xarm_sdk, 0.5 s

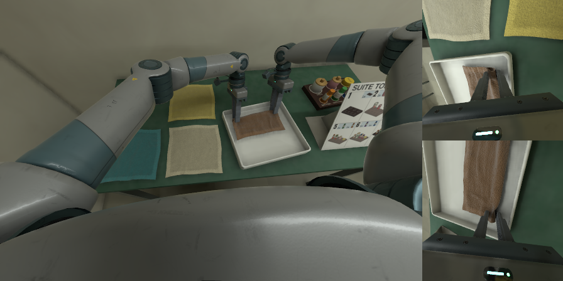R 565 -394 30, -37 -5 -93, 92 11 -37, 22. L 539 -188 29, -37 -5 -93, 92 12 -37, 25. Base. Head -7 63. Camera 120 -11 645, 45 -5 -89, -12 -99 0
right.set_servo_cartesian([565.3, -393.8, 30.0, -158.4, 0.1, 97.0])
right.set_gripper_position(149)
left.set_servo_cartesian([539.0, -188.1, 28.9, -158.1, 0.0, 97.5])
left.set_gripper_position(163)
base.move(0.0, 0.0, 0.0)
head.move(-6.9, 63.0)

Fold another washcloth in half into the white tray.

right.set_servo_cartesian([572.1, -391.6, 68.5, -159.4, -0.3, 97.0])
right.set_gripper_position(207)
left.set_servo_cartesian([545.9, -185.4, 67.6, -159.6, -0.2, 97.5])
left.set_gripper_position(210)
base.move(0.1, 0.1, 0.0)
